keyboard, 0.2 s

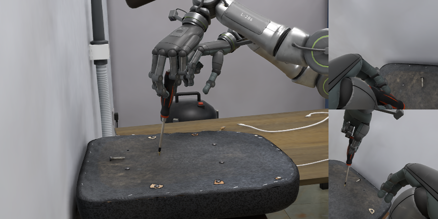R 84 298 1537, -33 87 -37, -78 -47 -42, 44, tips 18 24 148, 28 86 149, 8 86 149, -12 48 79, -26 47 71. L -4 260 1292, -10 99 -3, 64 9 76, 19, tips 16 -37 147, 28 -71 148, 7 -75 149, -12 -50 67, -26 -50 60. Camera 672, -1 23 97, 100 4 0

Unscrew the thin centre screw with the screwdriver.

L> d2 w4 q7 x15
